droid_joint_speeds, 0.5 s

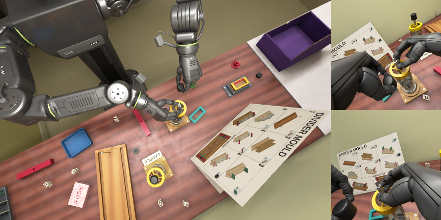R joints 93 3 -93 84 -141 39 -47, 560 242 195, 4 87 -49, 100 -4 0, 9, tips 14 29 104, 20 51 105, 7 49 105, -8 35 47, -18 35 43. L joints -17 120 25 114 103 -46 48, 506 282 228, 3 -25 -97, -100 -4 -1, 10, tips 12 -24 104, 13 -54 105, 5 -38 53, -9 -36 47, -18 -35 43. Torso joints 665. Base. Camera 687 144 696, -26 11 -96, 43 90 -2

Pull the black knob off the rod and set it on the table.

[0.00, 0.00, 0.00, 0.00, 0.00, 0.00, 0.00, 0.26, -0.004, -0.055, 0.000, 0.000, 0.057, 0.000, -0.003, 0.052, 0.000, 0.000, -0.002, 0.014, 0.001, -0.005, 0.013, 0.25, -0.55, -0.69, 0.44, -1.08, 0.00, 0.62, 1.00, 0.003, -0.001, 0.001, 0.000, 0.000, 0.000, 0.000, 0.000, 0.000, 0.000, 0.000, 0.000, 0.000, 0.000, 0.000, 0.000, 0.000, 0.000, 0.000]
